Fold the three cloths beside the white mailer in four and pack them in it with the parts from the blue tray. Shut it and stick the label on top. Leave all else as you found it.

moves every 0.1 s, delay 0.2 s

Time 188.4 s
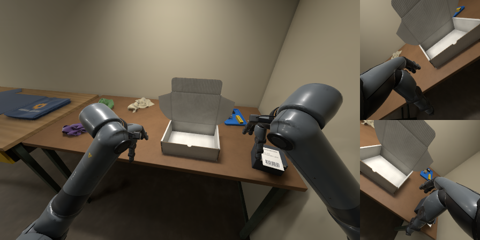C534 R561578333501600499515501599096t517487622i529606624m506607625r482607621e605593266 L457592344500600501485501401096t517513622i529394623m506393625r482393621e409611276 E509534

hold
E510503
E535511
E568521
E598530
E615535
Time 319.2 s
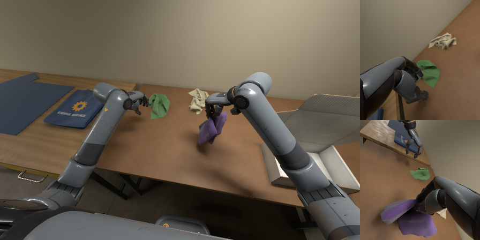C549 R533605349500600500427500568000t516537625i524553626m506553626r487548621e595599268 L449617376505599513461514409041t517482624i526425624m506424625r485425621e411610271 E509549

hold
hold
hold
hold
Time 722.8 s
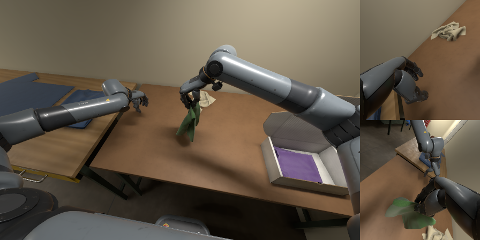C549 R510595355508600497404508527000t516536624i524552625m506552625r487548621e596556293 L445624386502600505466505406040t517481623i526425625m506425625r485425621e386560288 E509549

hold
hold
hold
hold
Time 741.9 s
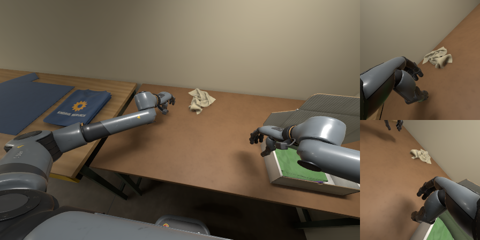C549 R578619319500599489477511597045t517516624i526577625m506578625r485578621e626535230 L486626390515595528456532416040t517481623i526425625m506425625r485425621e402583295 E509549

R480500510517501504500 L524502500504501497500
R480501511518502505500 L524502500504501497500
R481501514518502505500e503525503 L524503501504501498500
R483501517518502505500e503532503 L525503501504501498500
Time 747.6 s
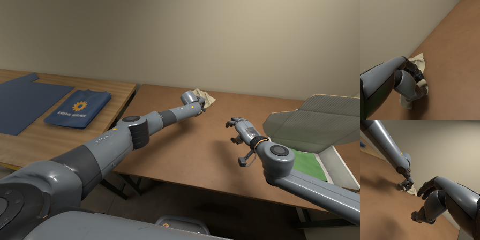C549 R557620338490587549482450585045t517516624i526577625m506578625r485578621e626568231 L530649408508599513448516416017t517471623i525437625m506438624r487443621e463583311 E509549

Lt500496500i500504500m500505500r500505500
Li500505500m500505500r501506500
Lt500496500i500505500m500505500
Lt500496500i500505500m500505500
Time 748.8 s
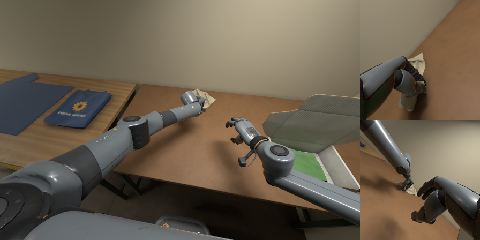C549 R557620338489587549482450585045t517516624i526577625m506578625r485578621e626568231 L530649408508599514448516416001t516466624i524450625m506448626r487452622e462583311 E509549

Lm500510495
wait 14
R499500501 L499494500
R498500501501500500500 L498486499501500499500
R496500500502500500500 L497475498503500498500
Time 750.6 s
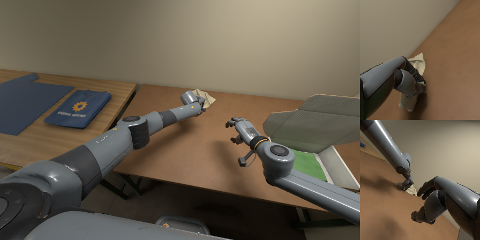C549 R557620338489587549482450585045t517516624i526577625m506578625r485578621e626568231 L530649408508599513448516416000t516466624i524451624m506448627r487452622e461583312 E509549

R496500500502500501500 L496467495503500498500
R496500500502500501500 L496463495503500498500
R496500500502500500500 L497464495503500498500
R497500500502500500500 L497465495503500498500
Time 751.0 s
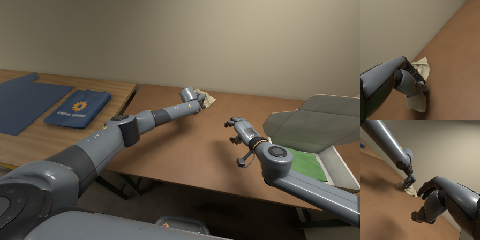C549 R555620338489585551482448583045t517516624i526577625m506578625r485578621e626571231 L529636407511598518448521417000t516466624i524451624m506448627r487452621e449583313 E509549

R497501500502500501500 L496465495503500497500e478492503
R497501500502501501500 L495465494503500497500
R497500499502501500500 L494464494504500497500
R497500499502500500500 L494464494505501497500
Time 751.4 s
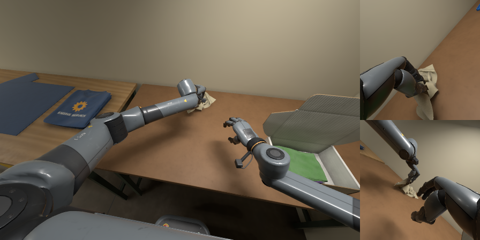C549 R554620338488584553483445582045t517516624i526577625m506578625r485578621e624574230 L528622405514596522449526418000t516466624i524451624m506448627r487452621e440580314 E509549

R497500499502500500500 L494465494505501497500
R497500498502501500500 L494465494504500497500
R497500498502501501500 L494466493504500497500
R498500499502500501500 L494465493505500497500
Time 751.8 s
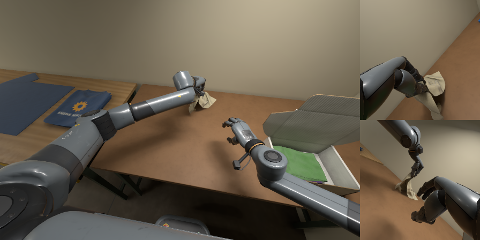C549 R553620338489582556484443580045t517516624i526577625m506578625r485578621e624576229 L525605402519594530451535421000t516466624i524451624m506448627r487452621e432578314 E509549

R498500499502500500500 L493466492505500497500e485492500
R498500498502501500500 L493466492505500497500
R498500498 L492466492505500497500
R497500499502500500500 L491466490505500497500
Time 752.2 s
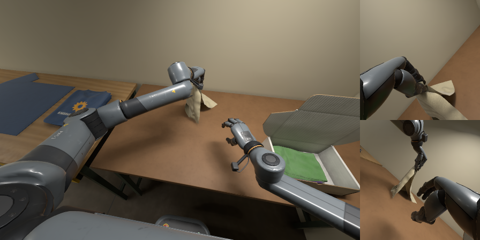C549 R552620337489580559485440579045t517516624i526577625m506578625r485578621e623578228 L522590399523590537452543424000t516466624i524451624m506448627r487452621e425575313 E509549

R497501499502500500500 L491467489505500497500
R498501499502501501500 L490467488505499496500
R498501498 L490468488506499496500
R498502498501501500500 L490469487506500496500e484494495
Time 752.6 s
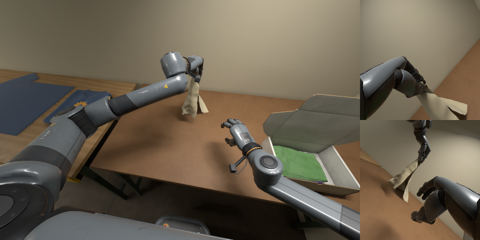C549 R551620337489579561485438577045t517516624i526577625m506578625r485578621e622581227 L519577395527586543454551427000t516466624i524451624m506448627r487452621e420574312 E509549

R497502499502501500500 L489468486506500497500
L489468486506500497500
R498501499501501500500 L489469486505499496500
R498501499502501500500 L488469485505499496500
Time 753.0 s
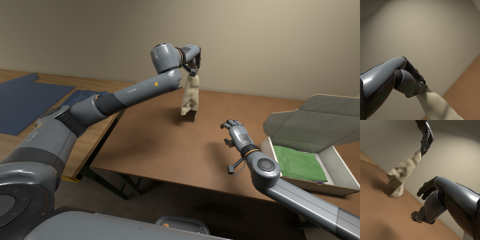C549 R550621336489577563487436576045t517516624i526577625m506578625r485578621e621583226 L515563389531580551458560432000t516466624i524451624m506448627r487452621e413571310 E509549

R497502499502501501500 L489469484506500496500
R497501499502501501500 L489470484506500497500
R497501500502501500500 L489470485506499497500
R498502500502501500500 L489470484505499497500
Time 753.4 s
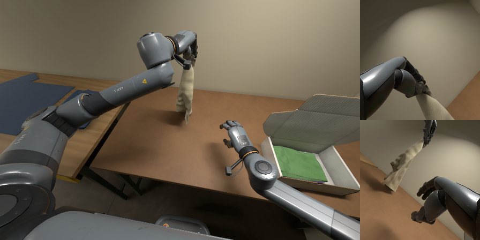C549 R549621336490575565489434574045t517516624i526577625m506578625r485578621e619586225 L510548382535573559462568438000t516466624i524451624m506448627r487452621e408570307 E509549

R498502500502501500500 L489470483505500497500e489491495
R498501500502501500500 L489470482506500497500e488491494
R497501500502501500500 L489471482506499496500e489493494
R497502500502501501500 L489472482505499496500
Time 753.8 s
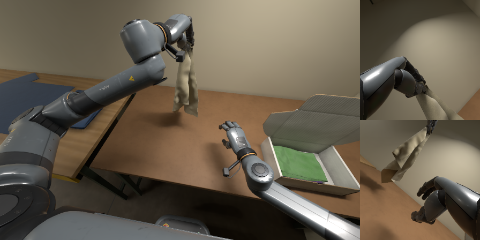C549 R548622336490573567490432573045t517516624i526577625m506578625r485578621e618588225 L505536375538567564466574442000t516466624i524451624m506448627r487452621e403567305 E509549

R497502500502501501500 L489472482505500497500
R498501500502501500500 L491478485504500498500
R498501500 L494484489503499498500
L497491495502499499500
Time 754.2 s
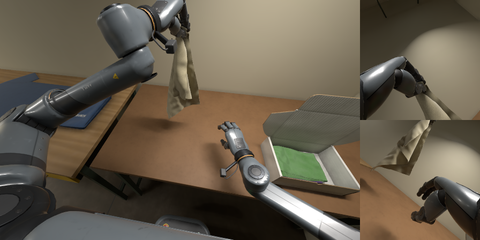C549 R547623336491571570491430571045t517516624i526577625m506578625r485578621e616591225 L501523367541559570470581449000t516466624i524451624m506448627r487452621e400565303 E509549

L499497499
hold
hold
hold
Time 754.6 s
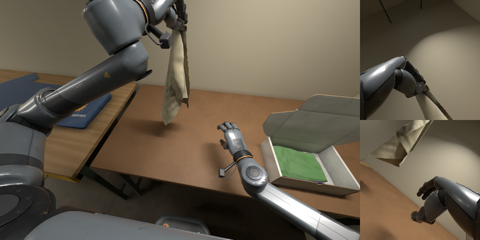C549 R547623336491571570491429570045t517516624i526577625m506578625r485578621e616591225 L500521366541558571471582450000t516466624i524451624m506448627r487452621e399564302 E509549

hold
hold
hold
hold
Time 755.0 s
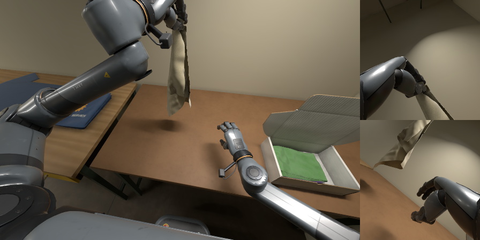C549 R547623337491571570491429570045t517516624i526577625m506578625r485578621e616591225 L500521366541558571471582450000t516466624i524451624m506448627r487452621e399564302 E509549

hold
hold
hold
hold
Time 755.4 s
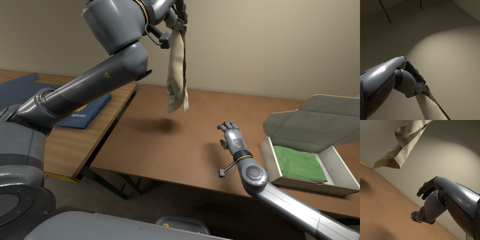C549 R547623336491571570491429570045t517516624i526577625m506578625r485578621e616591225 L500521366541558571471582450000t516466624i524451624m506448627r487452621e399564302 E509549

hold
hold
hold
hold
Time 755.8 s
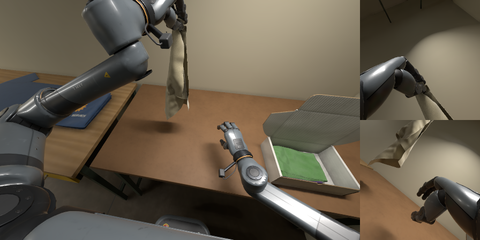C549 R547623336491571570491429570045t517516624i526577625m506578625r485578621e616591225 L500521366541558571471582450000t516466624i524451624m506448627r487452621e399564302 E509549

hold
hold
hold
hold
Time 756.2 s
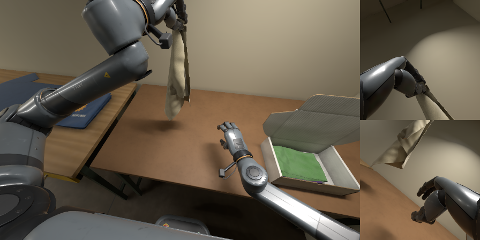C549 R547623336491571570491429570045t517516624i526577625m506578625r485578621e616591225 L500521366541558571471582450000t516466624i524451624m506448627r487452621e399564302 E509549

hold
hold
hold
hold
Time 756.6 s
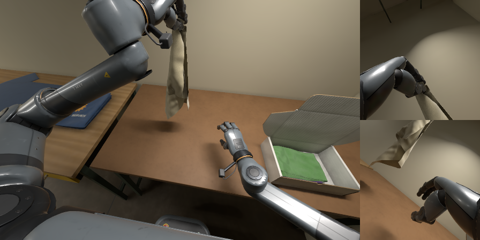C549 R547623336491571570491429570045t517516624i526577625m506578625r485578621e616591225 L500521366541558571471582450000t516466624i524451624m506448627r487452621e399564302 E509549

hold
hold
hold
hold
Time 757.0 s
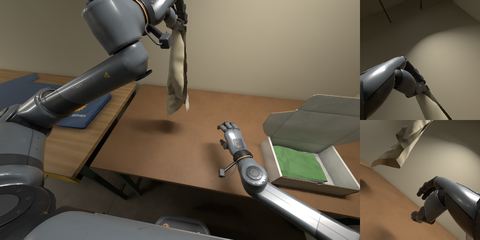C549 R547623336491571570491429570045t517516624i526577625m506578625r485578621e616591225 L500521366541558571471582450000t516466624i524451624m506448627r487452621e399564302 E509549

hold
hold
hold
hold
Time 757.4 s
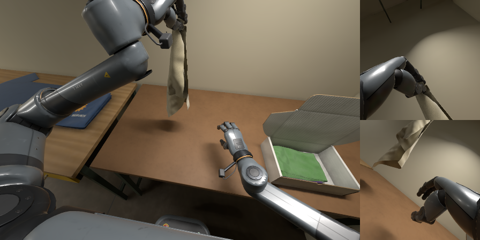C549 R547623336491571570491429570045t517516624i526577625m506578625r485578621e616591225 L500521366541558571471582450000t516466624i524451624m506448627r487452621e399564302 E509549

hold
hold
hold
hold
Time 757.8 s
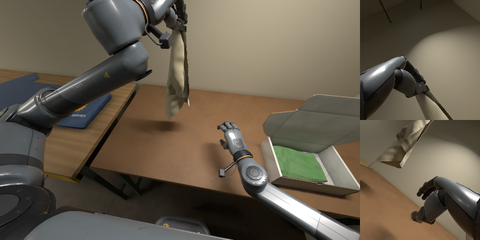C549 R547623336491571570491429570045t517516624i526577625m506578625r485578621e616591225 L500521366541558571471582450000t516466624i524451624m506448627r487452621e399564302 E509549

hold
hold
hold
hold
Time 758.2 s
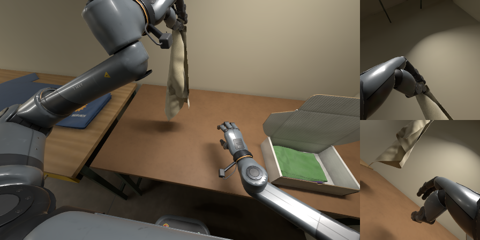C549 R547623336491571570491429570045t517516624i526577625m506578625r485578621e616591225 L500521366541558571471582450000t516466624i524451624m506448627r487452621e399564302 E509549

hold
hold
hold
hold
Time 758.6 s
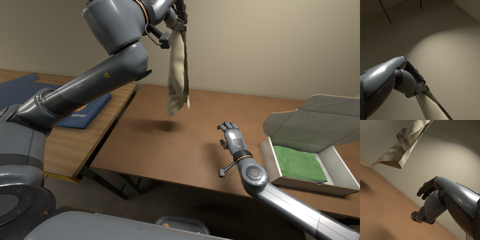C549 R547623336491571570491429570045t517516624i526577625m506578625r485578621e616591225 L500521366541558571471582450000t516466624i524451624m506448627r487452621e399564302 E509549

hold
hold
hold
hold
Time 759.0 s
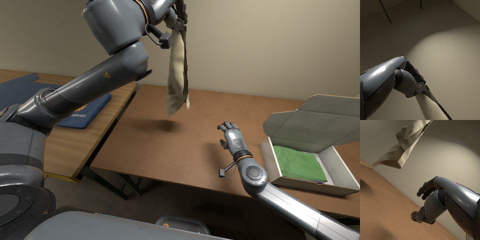C549 R547623336491571570491429570045t517516624i526577625m506578625r485578621e616591225 L500521366541558571471582450000t516466624i524451624m506448627r487452621e399564302 E509549

hold
hold
hold
hold
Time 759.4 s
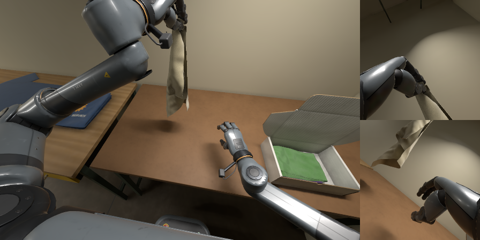C549 R547623336491571570491429570045t517516624i526577625m506578625r485578621e616591225 L500521366541558571471582450000t516466624i524451624m506448627r487452621e399564302 E509549

hold
hold
hold
hold
